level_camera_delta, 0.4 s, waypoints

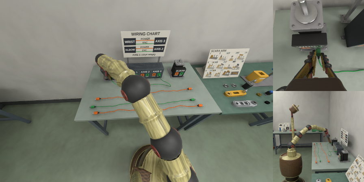R -243 627 642, -2 94 35, 100 0 6, 17. Camera 702, 0 80 60, 100 0 0

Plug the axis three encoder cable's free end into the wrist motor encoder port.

R498501515503500500483
